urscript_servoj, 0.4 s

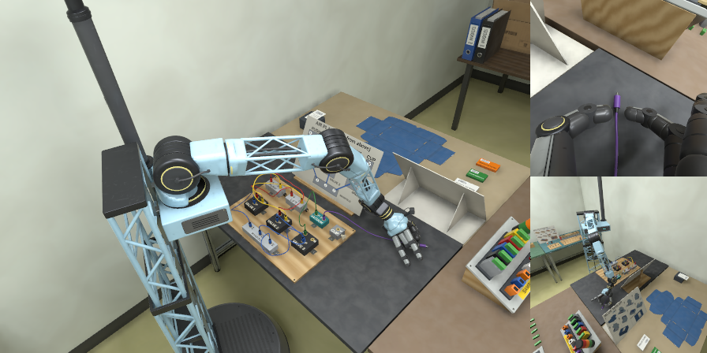R joints 7 96 16 63 59 -48 44, 919 -119 23, 52 -56 -64, -64 -76 15, 17, tips 0 -21 158, 30 123 158, 0 19 160, -30 125 157. Torso joints 847. Camera 100 -960 1393, 17 74 -66, 94 -32 -11
servoj([0.1203, 1.6688, 0.2862, 1.0963, 1.0281, -0.8433, 0.7619])
rq_move(227)
set_thumb([0.000, -0.021, 0.158])
set_index([0.030, 0.123, 0.158])
set_middle([0.000, 0.019, 0.160])
set_ring([-0.030, 0.125, 0.157])
set_torso([0.847])

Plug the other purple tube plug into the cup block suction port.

servoj([0.1234, 1.6812, 0.2865, 1.0653, 1.0366, -0.8310, 0.7404])
rq_move(226)
set_thumb([0.000, -0.022, 0.158])
set_index([0.030, 0.124, 0.158])
set_middle([0.000, 0.020, 0.160])
set_ring([-0.030, 0.126, 0.156])
